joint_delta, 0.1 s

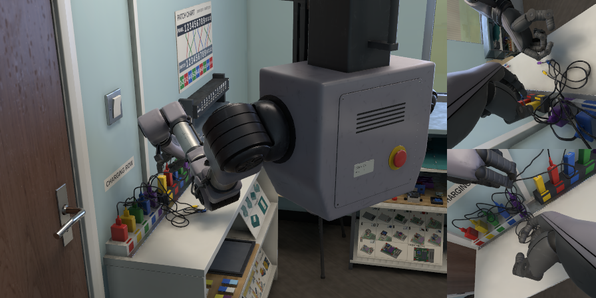R joints 28 -9 79 39 -84 25, 576 -12 90, -35 79 -50, 92 19 -35, 10, tips 16 29 109, 22 64 109, 5 43 74, -11 40 66, -27 38 59. L joints 44 -19 70 12 -81 -98, 700 45 168, 62 11 -78, 5 98 18, 22, tips 20 -29 124, 22 -65 125, 5 -66 125, -11 -32 67, -26 -32 61. Torso joints 457. Base. Camera -713 730 785, 79 -50 -34, -54 -84 -3

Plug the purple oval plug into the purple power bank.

R501500500496500498501t500500499i500500500m500500500r500499499l500500500 L500500499500500500499t501500500i500500500m500500500r500500500l500499500
